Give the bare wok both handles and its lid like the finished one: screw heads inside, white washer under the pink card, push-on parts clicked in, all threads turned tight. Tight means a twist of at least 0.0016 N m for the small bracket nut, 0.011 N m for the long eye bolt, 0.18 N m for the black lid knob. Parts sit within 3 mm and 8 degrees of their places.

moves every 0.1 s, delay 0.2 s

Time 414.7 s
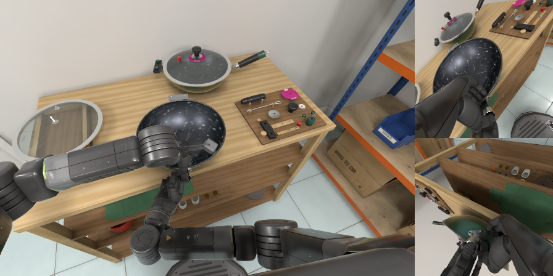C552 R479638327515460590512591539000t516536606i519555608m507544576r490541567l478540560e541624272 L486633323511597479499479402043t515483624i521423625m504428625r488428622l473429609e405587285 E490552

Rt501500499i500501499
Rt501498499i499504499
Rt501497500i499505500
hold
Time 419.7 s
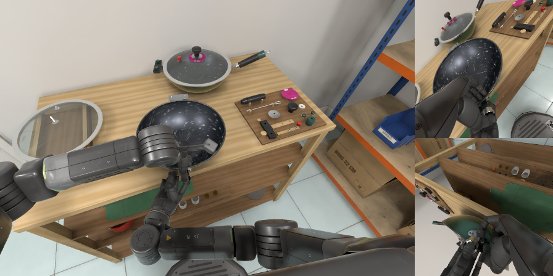C552 R479638327515460590512591539000t509536605i527555607m507544574r490541566l479540559e541624272 L486633323511597479499479402043t515483624i521423625m504428625r488428622l473429609e405587285 E490552

hold
Rt503502499i497497498m500500501l500500501
Rt504501499r500500501
Rt505501499i497497498
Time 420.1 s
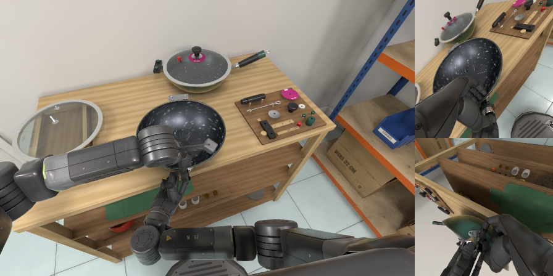C552 R479638326515460590512591539000t511539606i525554608m507544575r490541566l479540560e541624272 L486633323510597479499479402043t515483624i521423625m504428625r488428622l473429609e405587285 E490552

Ri497497498
Rt505502499
Rt505502499i498497498
Rt505502499
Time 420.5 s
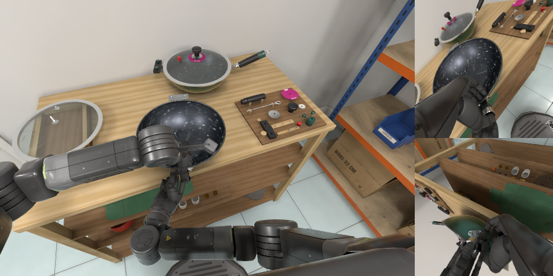C552 R479638326515460590512591539000t513538606i521555608m507544576r490541567l479540561e541624272 L486633323511597479499479402043t516483624i521423625m504428625r488428622l473429609e405587285 E490552

Rt503498500i499500499
Rt503497499i500504499
Rt502497499i500505499
Rt499498500i501504500
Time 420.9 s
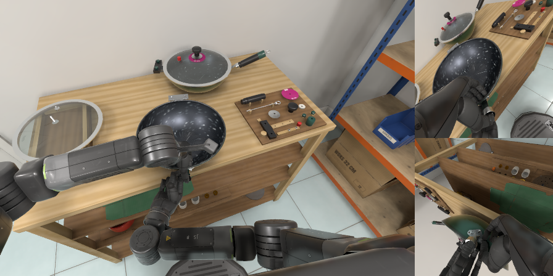C552 R479638327515460590512591539000t517537606i519555608m507544576r490541567l479540561e541624272 L486633323511597479499479402042t516483624i521423625m504428625r488429622l473429609e405587285 E490552

Rt495499500i505501500
Rt491501500i507498500
Rt492501500i507496500
Rt495502500i503496500
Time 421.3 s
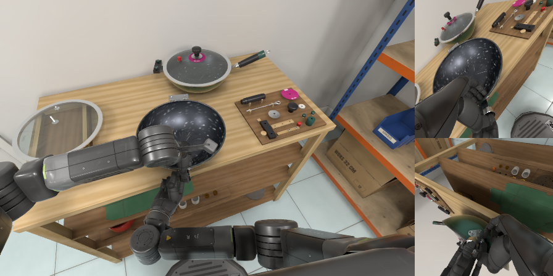C552 R479637327515460590512591539003t516534605i521559607m507544576r490541567l479540561e541624272 L486633323511597479499478402042t516483624i521423625m504428625r488429622l473429609e405587285 E490552

Rt500504500i499495500
Rt504505500i497495499
Rt504505500i496495499
Rt503503500
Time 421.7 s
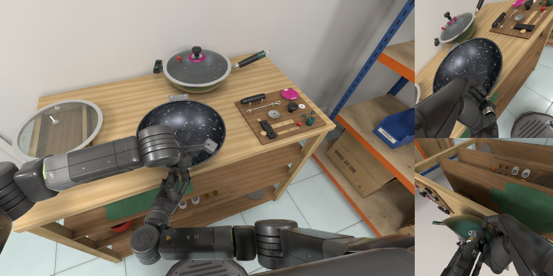C552 R479638327515460590512591539000t509537605i526554607m507544576r490541567l479540561e541624272 L486633323511597479499478402042t516483624i521423625m504428625r488429622l473429609e405587285 E490552

Rt503502499i497497498
Rt504501499
Ri498497498
Rt505501499i498497498
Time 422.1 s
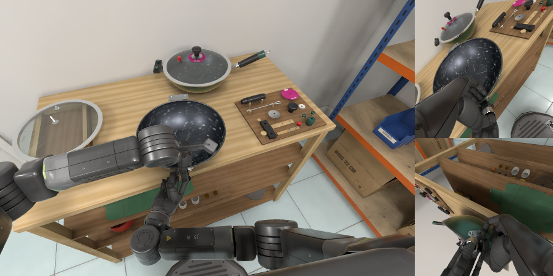C552 R479638326515460590512591539000t511539606i523554609m507544576r490541567l479540561e541624272 L486633323510597479500479402042t516483624i521423625m504428625r488429622l473429609e405587285 E490552

Rt505502499i497497498
Rt505502498
hold
Rt503503498
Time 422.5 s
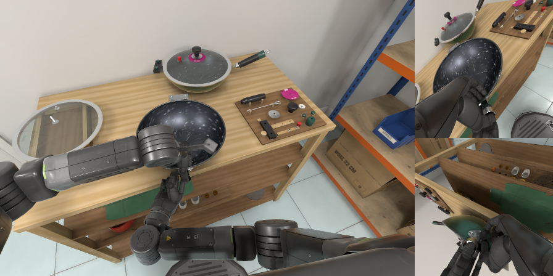C552 R479638326515460590512591539000t515537606i521555608m507544576r490541567l479540561e541624272 L486633323510597479500479402042t516483624i521423625m504428625r488429621l473429609e405587285 E490552

Rt501498499i499502499
Rt501497499i499505499
Rt500497500i500504500
Rt496498500i503502500
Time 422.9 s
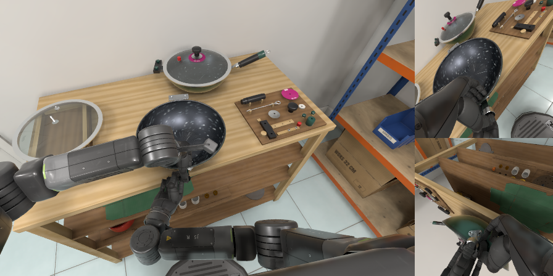C552 R479638327515460590512591539000t518537605i519555608m507544576r490541567l479540561e541624272 L486633323510597479500479402042t515483624i521423625m504428625r488429621l473429609e405587285 E490552

Rt493500500i507499500
Rt491502501i508497500
Ri505496500
Rt498503500i500496500
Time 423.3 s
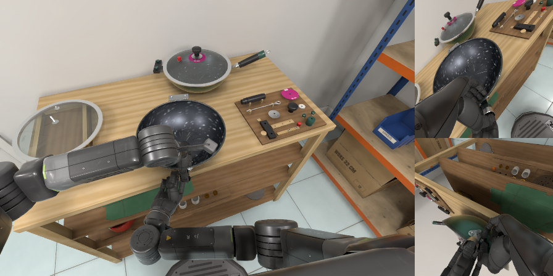C552 R479637327515460590512591539003t514534605i522559608m507544576r490541567l479540561e541624272 L486633323510597479500479402042t515483624i521423625m504428625r488429622l473429609e405587285 E490552

Rt502505499i497495499
Rt504506499i496495499
Rt504504499
hold
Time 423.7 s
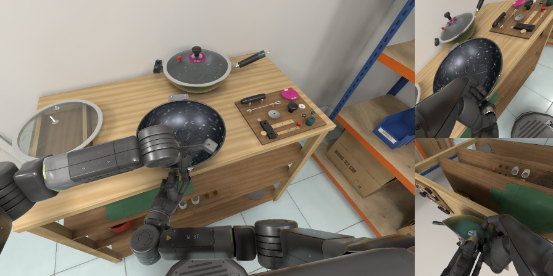C552 R479638327515460590512591539000t509537605i526554607m507544576r490541567l479540561e541624272 L486633323510597479500479402042t515483624i521423625m504428625r488429622l473429609e405587285 E490552

Rt504501499i498497498
Rt504501499
Rt505501499i497498498
Rt505501499i497498498
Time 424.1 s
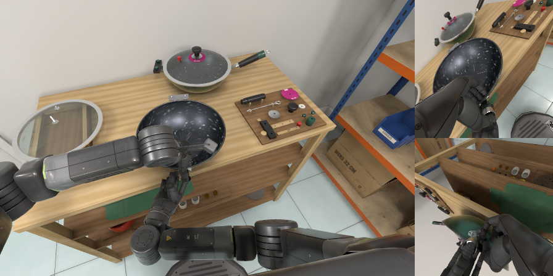C552 R479638327515460590512591539000t511539605i524554608m507544576r490541567l479540561e541624272 L486633323511597479500478402042t515483624i521423625m504428625r488429622l473429609e405587285 E490552

Rt506501499i497498498
hold
Rt505501499
Rt503501499i500498499
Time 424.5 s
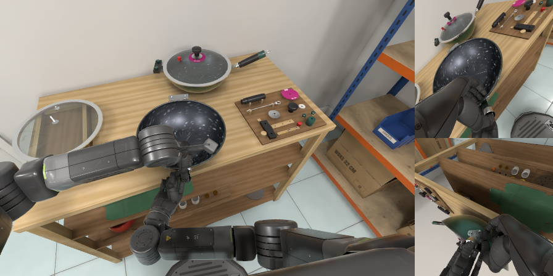C552 R479638326515460590512591539000t514538605i520555608m507544576r490541567l479540561e541624272 L486633323511597479499479402042t516483624i521423625m504428625r488429622l473429609e405587285 E490552

Rt503498499i500501499
Rt502497500i499504500
Rt501496500i499505500
hold
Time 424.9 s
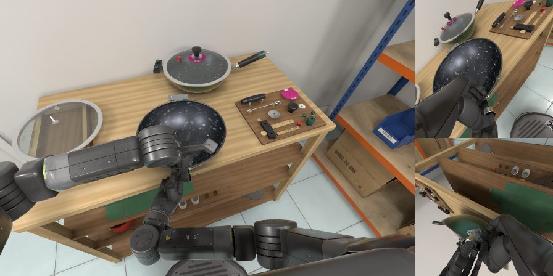C552 R479638327515460590512591539000t517537605i519555608m507544576r490541567l479540561e541624272 L486633323511597479499479402042t516483624i521423625m504428625r488429622l473429609e405587285 E490552

Ri501502500
Ri501500500
Ri500501500
hold
Rt500499501m499499499r500499499l500499499
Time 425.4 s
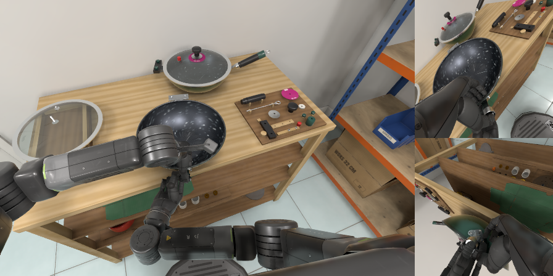C552 R479638327515460590512591539004t518533605i519560608m507544576r490541567l479540561e541624272 L486633323511597479499479402042t516483624i521423625m504428625r488429622l473429609e405587285 E490552

Ri499501500m499499498
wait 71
R502499500
hold
R502499500
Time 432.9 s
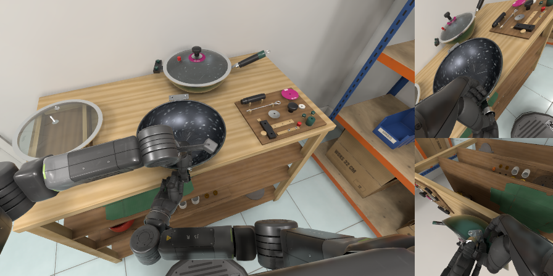C552 R479638327515460590512591539005t518533606i518561608m506543574r490540566l479539560e541624272 L486633323510597479499479402042t516483624i521423625m504428625r488429622l473429609e405587285 E490552

R502499500
hold
hold
hold
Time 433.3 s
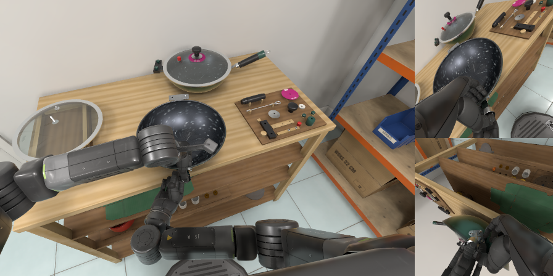C552 R480637327515460590512591539005t518533606i518561608m506543574r490540566l479539560e541624273 L486633323510597479499479402042t516483624i521423625m504428625r488429622l473429609e405587285 E490552

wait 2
Rt499502500i500498500
Rt500504500i501495500
hold
Rt500503500i500495500
Ri500495500
Rt500498500i501495500
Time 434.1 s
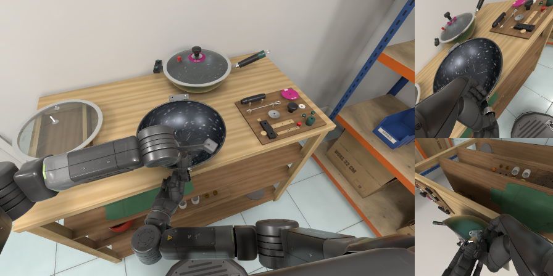C552 R480637327515460590512591539000t518536606i519557608m506543574r490540566l479539560e541624273 L486633323510597479499479402042t516483624i521423625m504428625r488429622l473429609e405587285 E490552

Ri500499499 L501501499
Rt500500499i500499498m500501498r500500498l500500498
Rt500502499i500497498m500500497r500500497
Rm500500497l501500497
